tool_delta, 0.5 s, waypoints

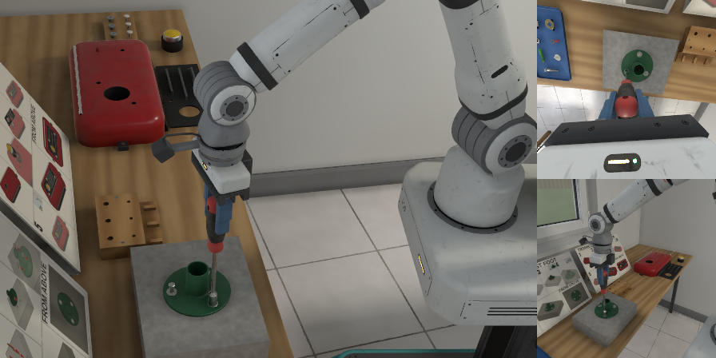R -19 801 894, -1 100 -1, -43 0 90, 31. Base. Camera 1065, 5 63 78, 100 -7 0

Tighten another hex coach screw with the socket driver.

R499500499500500537469 B500500500
